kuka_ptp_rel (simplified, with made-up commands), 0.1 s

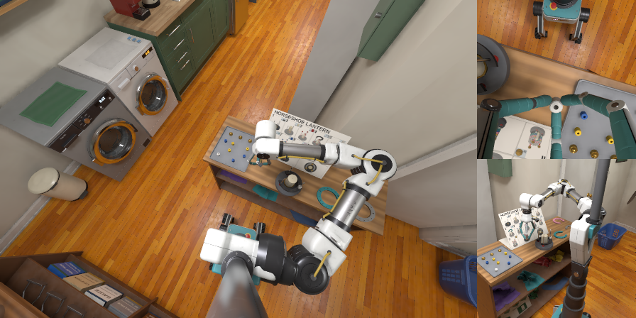R joints 106 29 -95 125 101 -84 29, 440 4 166, 1 1 -100, 39 92 1, 14, tips 0 -14 199, 11 7 199, -12 6 199. Torso joints 372. Base. Camera 59 10 1015, 40 11 -91, 25 -97 0

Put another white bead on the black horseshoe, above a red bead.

PTP_REL {A1 0.56, A2 4.11, A3 -0.06, A4 2.62, A5 0.40, A6 -0.49, A7 -1.44}
GRIP(0.2)
